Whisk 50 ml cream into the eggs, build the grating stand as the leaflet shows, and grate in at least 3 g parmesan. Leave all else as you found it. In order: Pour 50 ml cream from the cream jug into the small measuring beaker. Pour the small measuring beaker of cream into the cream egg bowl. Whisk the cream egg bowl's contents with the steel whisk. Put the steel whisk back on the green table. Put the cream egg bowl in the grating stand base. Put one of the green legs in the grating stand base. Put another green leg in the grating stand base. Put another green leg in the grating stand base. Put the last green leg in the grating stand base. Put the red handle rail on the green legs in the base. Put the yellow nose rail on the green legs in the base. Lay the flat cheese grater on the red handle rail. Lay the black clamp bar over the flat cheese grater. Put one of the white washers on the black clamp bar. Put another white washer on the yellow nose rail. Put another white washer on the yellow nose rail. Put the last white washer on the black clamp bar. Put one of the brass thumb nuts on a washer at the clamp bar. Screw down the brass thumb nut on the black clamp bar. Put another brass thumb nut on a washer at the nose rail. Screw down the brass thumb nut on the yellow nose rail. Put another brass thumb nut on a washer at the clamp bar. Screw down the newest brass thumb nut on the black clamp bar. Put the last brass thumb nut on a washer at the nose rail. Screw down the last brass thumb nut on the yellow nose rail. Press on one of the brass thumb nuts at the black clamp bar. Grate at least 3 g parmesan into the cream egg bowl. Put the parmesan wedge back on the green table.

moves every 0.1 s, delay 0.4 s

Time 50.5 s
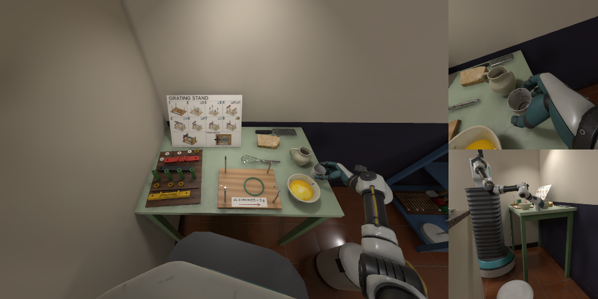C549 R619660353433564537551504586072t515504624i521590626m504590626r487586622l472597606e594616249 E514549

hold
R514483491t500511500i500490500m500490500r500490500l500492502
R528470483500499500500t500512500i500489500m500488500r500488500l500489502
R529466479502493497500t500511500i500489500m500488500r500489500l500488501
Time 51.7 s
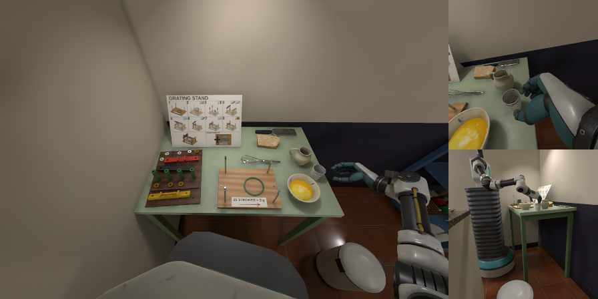C549 R630648340432569525527492596037t515521625i521573626m505573626r487574622l472575609e606606243 E514549

R507492466507481492500
R507493465507481492500
R507493465507481491500
R507493466507480492500
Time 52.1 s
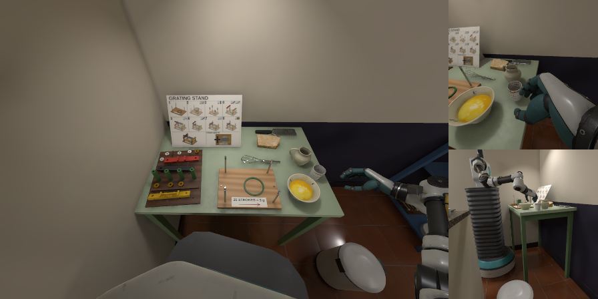C549 R633646328435575515500481598034t515522624i521570626m505572625r487572622l472574609e611601242 E514549

R506493468507480492500
R505494470506480492500
R504494472506481491500
R503495476506481491500
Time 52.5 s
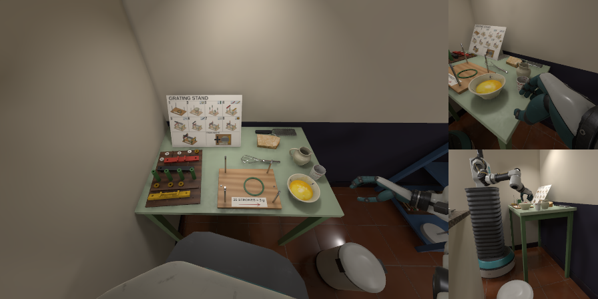C549 R637644316440580507477474594035t515522624i521571626m505571625r487571622l472574609e613597241 E514549

R501495481506481492500
R500496489504487495500
hold
hold
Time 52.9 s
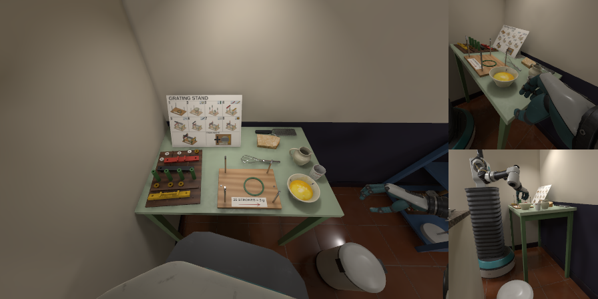C549 R640643305448585500452470582035t515522624i521571626m505571625r487571622l472574609e615594242 E514549

hold
R497498499
hold
hold
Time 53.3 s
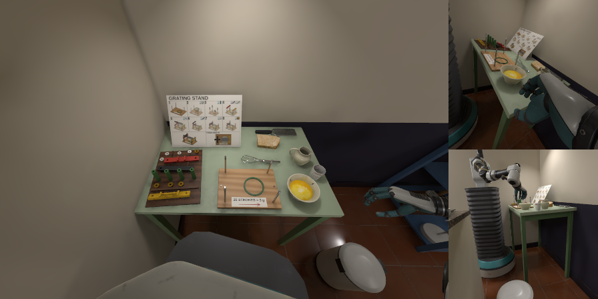C549 R641643302453588497439470573035t515522624i521571626m505571625r487571622l472574609e616592245 E514549

R495498499
hold
hold
hold
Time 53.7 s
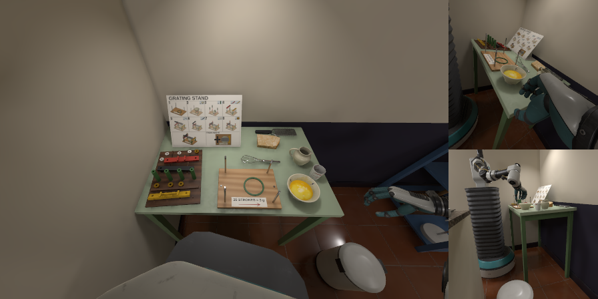C549 R641643302453588497439470573035t515522624i521571626m505571625r487571622l472574609e616592245 E514549

hold
B500500502
B500499508
B499498518
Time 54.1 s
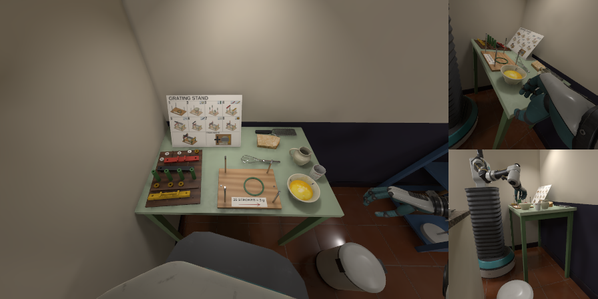C549 R640643302453588497439470573035t515522624i521571626m505571625r487571622l472574609e616592244 E514549

B499496528
B498495537
B498494546
B498493555
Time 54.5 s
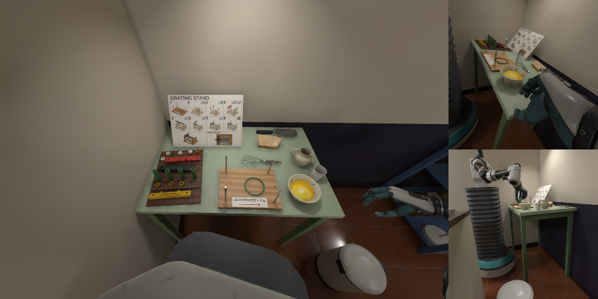C549 R640643302453588497439470573035t515522624i521571626m505571625r487571622l472574609e616592243 E514549

B498492562
B498491567
B498490574
B498490579
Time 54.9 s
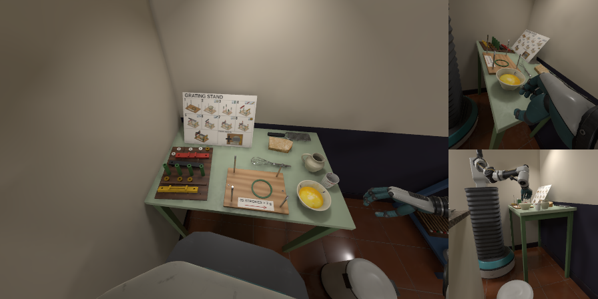C549 R640643302453588497439470573035t515522624i521571626m505571625r487571622l472574609e615592242 E514549

B497490583
B497489584
B497488587
B498489587
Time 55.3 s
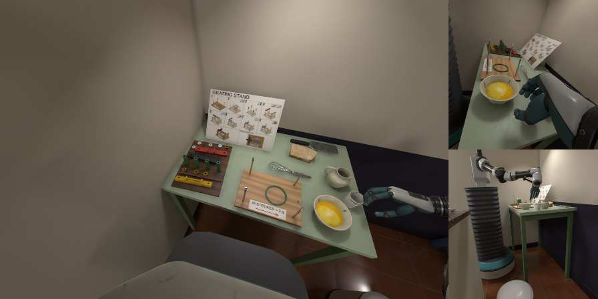C549 R640643302453588497439470573035t515522624i521571626m505571625r487571622l472574609e616592244 E514549

B498489585
B497489585
B497490580
B498491575
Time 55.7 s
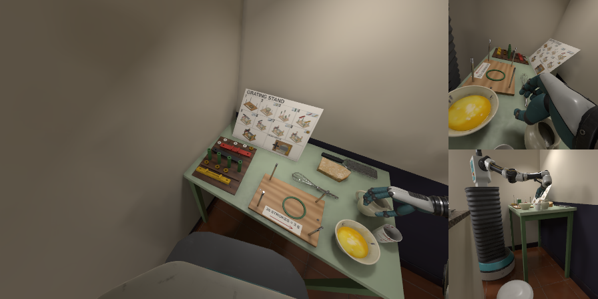C549 R640643302453588497439470573035t515522624i521571626m505571625r487571622l472574609e615592244 E514549

B498491571
B497491565
B498492559
B498493550
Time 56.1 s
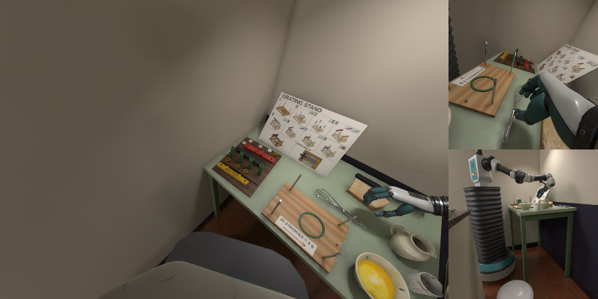C549 R640643302453588497439470573035t515522624i521571626m505571625r487571622l472574609e615592241 E514549

B499495541
B499496532
B499497522
B499498513
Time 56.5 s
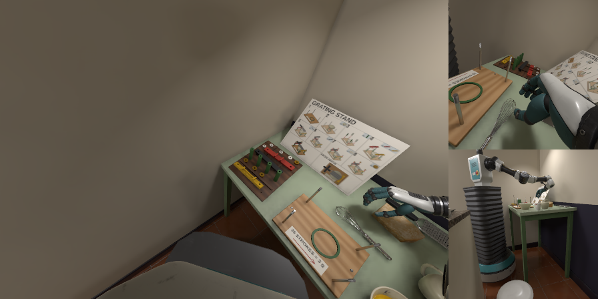C549 R640643302453588497439470573035t515522624i521571626m505571625r487571622l472574609e615592242 E514549

hold
hold
hold
hold
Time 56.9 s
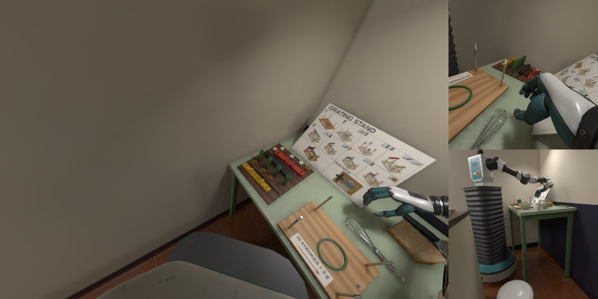C549 R640643302453588497439470573035t515522624i521571626m505571625r487571622l472574609e615592243 E514549

E499500
E485500
E457500
E421500
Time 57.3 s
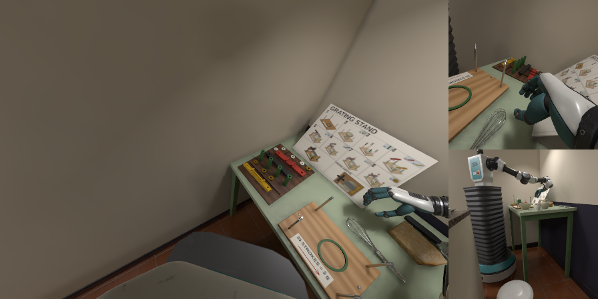C549 R640643302453588497439470573035t515522624i521571626m505571625r487571622l472574609e616592244 E514549

E389500
E369500
E364500
E377500
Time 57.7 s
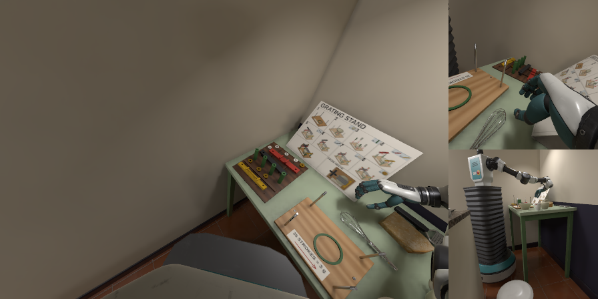C549 R634643313454588493433470568035t515522624i521571626m505571625r487571622l472574609e614592253 E509549

E404500
E441500
hold
hold
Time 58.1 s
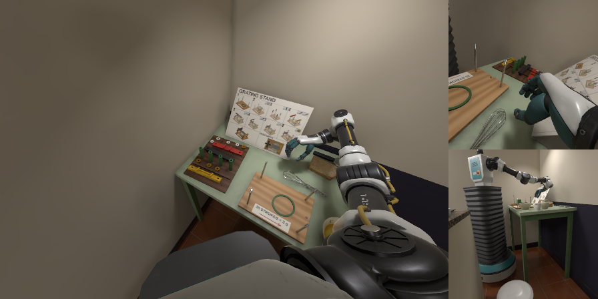C549 R566643372465588469407470519035t515522624i521571626m505571625r487571622l472574609e583592312 E476549

hold
hold
hold
hold
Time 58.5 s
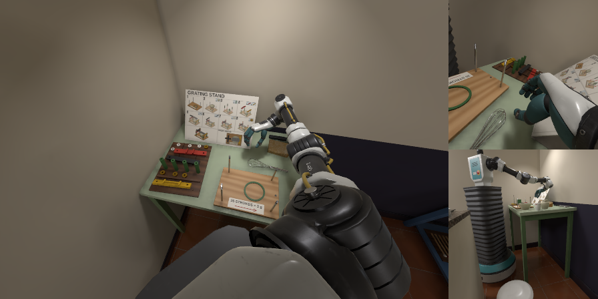C549 R536643383472588462405470500035t515522624i521571626m505571625r487571622l472574609e565592326 E464549

R502494495506495500500
R506490491511490500500
R512490486515486499500
R517493483515485499500
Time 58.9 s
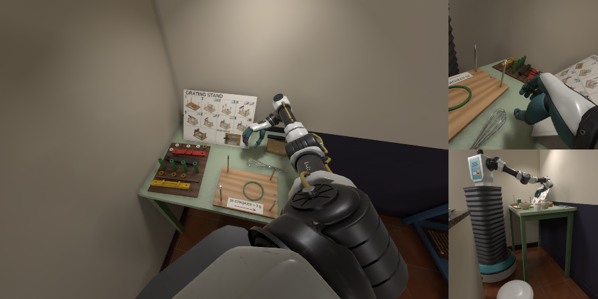C549 R535643383472588462405470500035t515522624i521571626m505571625r487571622l472574609e564592327 E464549

R520497482514483498500
R521500483513482498500
R521502484511482498500
R520504484510481498500
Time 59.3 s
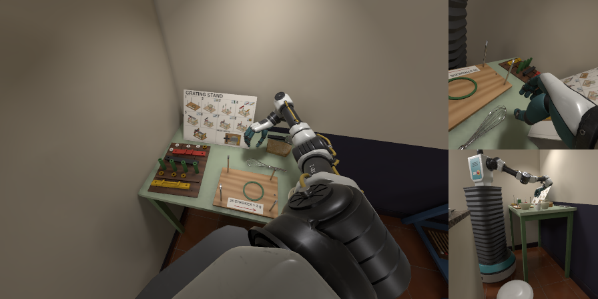C549 R540641379478594473406472481035t515522624i521571626m505571625r487571622l472574609e573592322 E464549

R520505484509481498500
R519507484509480498500
R519508484508480497500
R518508485508480497500
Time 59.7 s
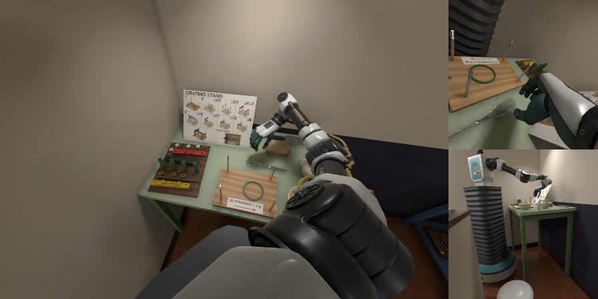C549 R548642374485598484413480455035t515522624i521571626m505571625r487571622l472574609e580590318 E464549

R518509486508480498500
R518509486508480498500
R517511486508480498500
R517511486508480498500
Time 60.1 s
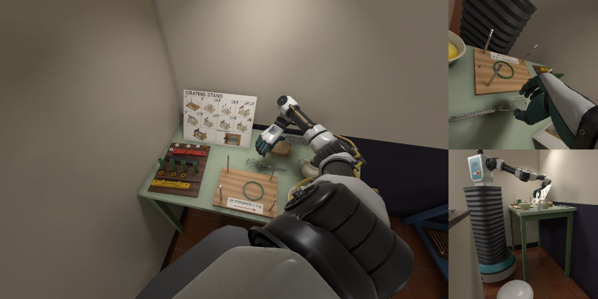C549 R555646369492599492427488433035t515522624i521571626m505571625r487571622l472574609e585589315 E464549

R516513487507480499500
R515514488507480499500
R512517490508480499500
R510518491508481499500
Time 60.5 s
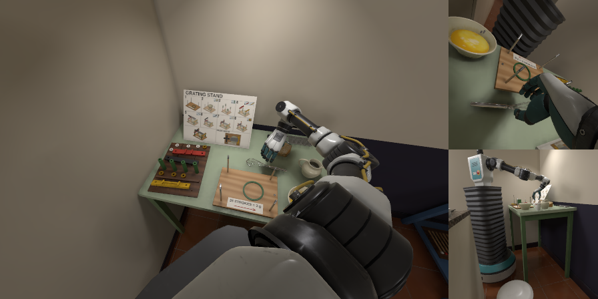C549 R562650365495600501447498415035t515522624i521571626m505571625r487571622l472574609e590587312 E464549

R506512494506487499500
R502505497
hold
hold
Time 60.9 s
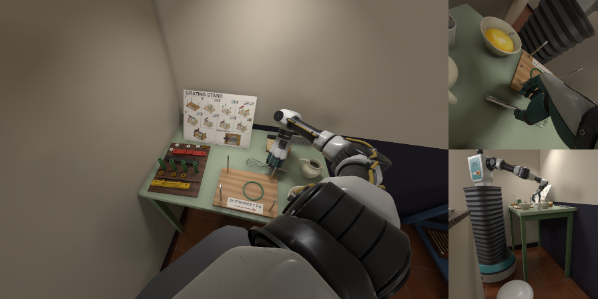C549 R567656362495599509468506406035t515522624i521571626m505571625r487571622l472574609e592585309 E464549

hold
hold
hold
R500498500
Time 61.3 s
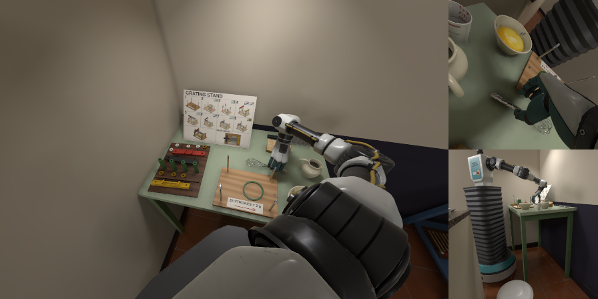C549 R568659361494599512476510403035t515522624i521571626m505571625r487571622l472574609e594585308 E464549

hold
hold
hold
R499507502500502500500
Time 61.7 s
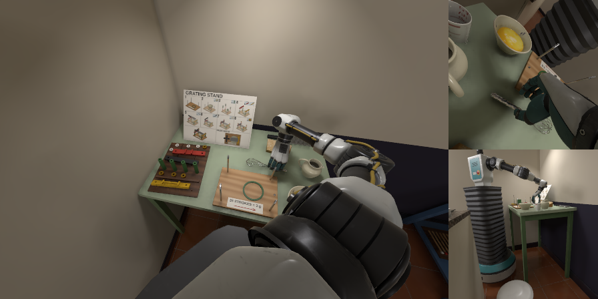C549 R568659361494599512476510404035t515522624i521571626m505571625r487571622l472574609e594586308 E464549

R498516505500503500500
R497520505
R498516503
R499513501
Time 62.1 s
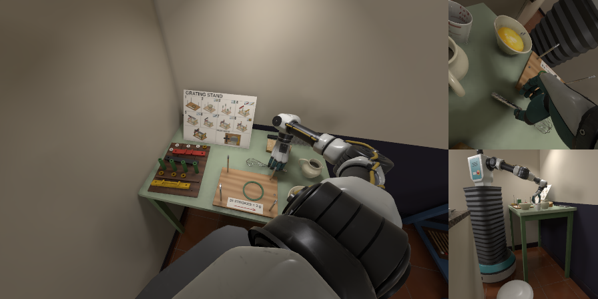C549 R568659362494599512476510404035t515522624i521571626m505571625r487571622l472574609e593586308 E464549

R499511500
R498507500
hold
hold
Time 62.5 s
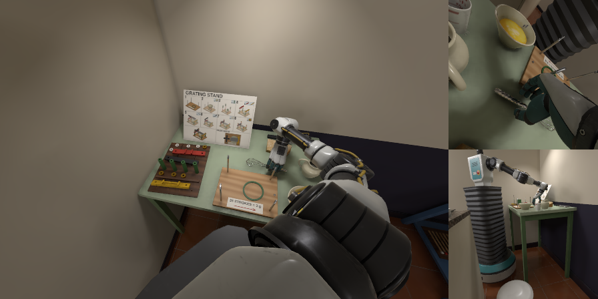C549 R568666364495599511473510404035t515522624i521571626m505571625r487571622l472574609e588595308 E464549

hold
Rt500505500i500494500m499496501r500494500l500496500
hold
Rt500505500i500494500m500496500r500494500l500495500
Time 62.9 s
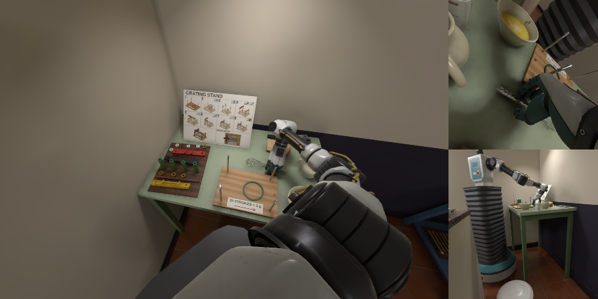C549 R568669364495599512473510404035t515522624i521571626m505571625r487571622l472574609e585598308 E464549

Rt500504500i500493500m500494500r500494500l500495500
Rt500504500i500494500m500494500r500494500l500495500
Rt500504500i500493500m500495500r500494500l500494500
Rt500504500i500493500m500494500r500494500l501494500
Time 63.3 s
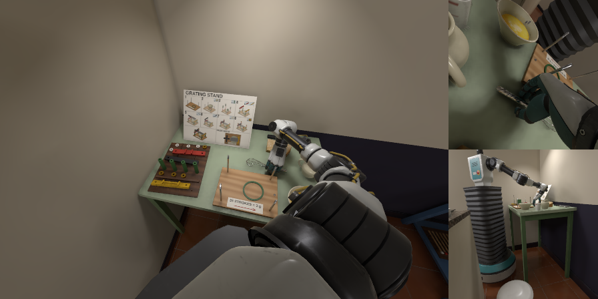C549 R568669364495599512473510404025t515526624i521565626m504568626r487566622l472570609e585598308 E464549

Rt500504500i500493500m500494500r500494500l501494500
Rt500505500i500494499m500494500r500494500l500494500
Rt499500500i499498499m500494500r501499499l500494500
Rm500494500l500494500
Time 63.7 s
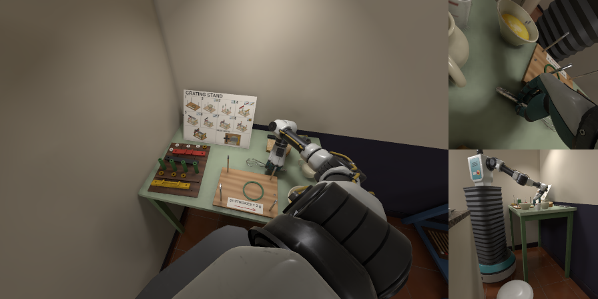C549 R568669364495599512473510404015t515530624i521559626m504562625r487559622l472564610e585598308 E464549

Rt500508498i499495499m500499499r501498499l500492500
Rt501516496i500492498m500499498r500499500
Rt502522493i500489496m501497497
Rt502521493i499488495m501495497r500498499
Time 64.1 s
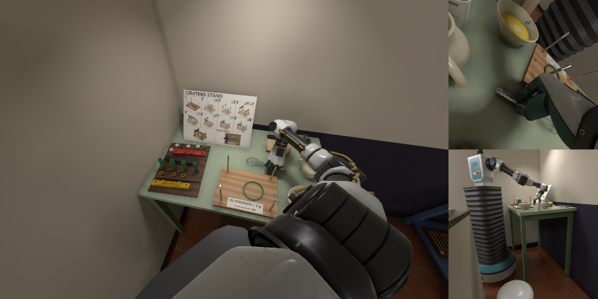C549 R568669364495599512473510404011t515529625i521555626m504555626r488555621l472556610e585598308 E464549

Rr500497499
hold
hold
R499488499i499487495
